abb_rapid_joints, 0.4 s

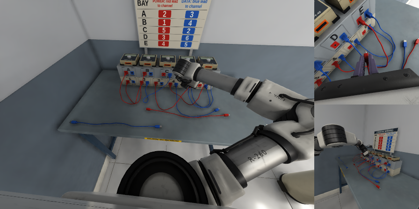R joints 71 107 -88 121 -115 83 93, 757 -152 137, 50 -40 -77, -62 -78 1, 12. Torso joints 607. Base. Head 5 50. Camera 247 7 544, 64 6 -76, 9 -100 0
MoveAbsJ [70.8,107.1,-88.2,121.0,-114.7,83.5,92.9], vmax, fine, tool0;
g_MoveTo 12.0;
Set_torso [606.7];
Set_base [0.0,0.0,0.0];
Set_head [5.0,49.9];

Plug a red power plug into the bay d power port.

MoveAbsJ [69.5,104.6,-87.2,115.9,-114.0,72.3,74.5], vmax, fine, tool0;
g_MoveTo 0.0;
